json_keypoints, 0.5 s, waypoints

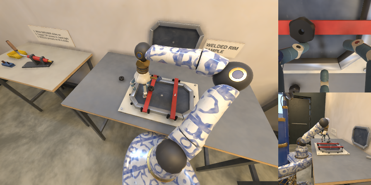R 426 15 69, -1 0 -100, -50 87 0, 72, tips 0 -40 146, 40 23 147, -40 23 147. Base. Camera 15 134 561, 62 -15 -77, -24 -97 0
{"arm": {"points": [426.4, 15.8, 189.4, 448.6, -24.7, 69.5, 402.9, 55.4, 69.4], "thumb": [0.0, -40.1, 146.0], "index": [40.0, 22.6, 146.8], "middle": [-40.2, 22.8, 146.7]}, "base": [0.0, 0.0, 0.000]}

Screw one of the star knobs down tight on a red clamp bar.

{"arm": {"points": [414.9, -36.9, 188.4, 449.2, -70.4, 68.2, 379.7, -2.8, 68.7], "thumb": [0.0, -48.1, 147.0], "index": [40.7, 22.8, 146.9], "middle": [-40.2, 22.7, 146.8]}, "base": [0.1, -0.2, -0.001]}
